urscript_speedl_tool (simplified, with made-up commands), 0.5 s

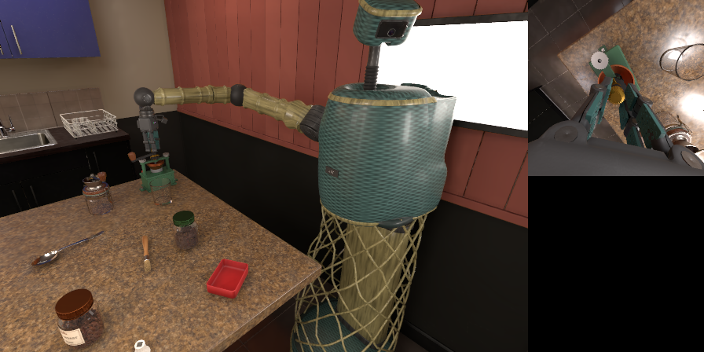R -534 432 1291, 0 100 0, -8 0 -100, 24. Base. Camera 637, 0 41 91, 100 0 0

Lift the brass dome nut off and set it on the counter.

speedl(in_tool([0.001, 0.002, -0.006, 0.00, 0.00, -0.78]), a=5)
rq_move(255)
set_base([0.000, 0.000, 0.000])
